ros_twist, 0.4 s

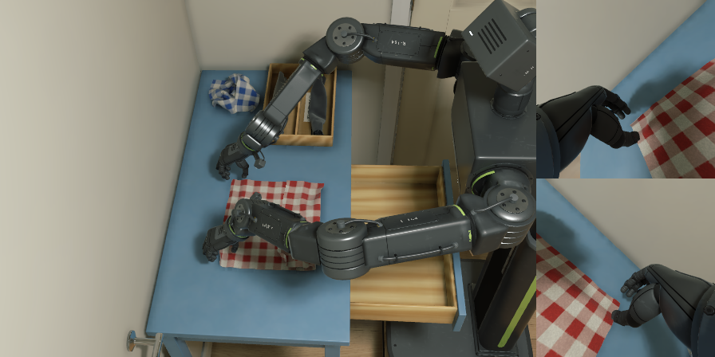R 663 -116 833, -3 0 -100, 100 0 -3, 32, tips 12 17 104, 18 61 105, 4 62 105, -11 62 102, -23 64 92. L 663 116 834, -3 0 -100, -100 0 3, 31, tips 12 -17 104, 18 -61 105, 3 -61 105, -11 -62 102, -23 -64 92. Base. Camera 384 885 2154, 11 -60 -79, -99 -9 -8

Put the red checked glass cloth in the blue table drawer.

right_twist: {linear: {x: 0.012, y: -0.001, z: -0.024}, angular: {x: 0.00, y: 0.00, z: 0.00}}
right_gripper: {position: 0.026}
right_thumb: {thumb_x: 0.002, thumb_y: 0.018, thumb_z: -0.003}
right_index: {index_x: 0.000, index_y: -0.007, index_z: 0.000}
right_middle: {middle_x: 0.000, middle_y: -0.005, middle_z: 0.000}
right_ring: {ring_x: 0.000, ring_y: -0.005, ring_z: 0.000}
right_little: {little_x: 0.000, little_y: -0.006, little_z: 0.000}
left_twist: {linear: {x: 0.011, y: 0.003, z: -0.024}, angular: {x: 0.00, y: 0.00, z: 0.00}}
left_gripper: {position: 0.025}
left_thumb: {thumb_x: 0.002, thumb_y: -0.018, thumb_z: -0.004}
left_index: {index_x: 0.000, index_y: 0.008, index_z: 0.000}
left_middle: {middle_x: 0.000, middle_y: 0.002, middle_z: 0.000}
left_ring: {ring_x: 0.000, ring_y: 0.007, ring_z: 0.000}
left_little: {little_x: 0.000, little_y: 0.003, little_z: 0.000}
cmd_vel: {linear: {x: 0.000, y: 0.000}, angular: {z: 0.000}}
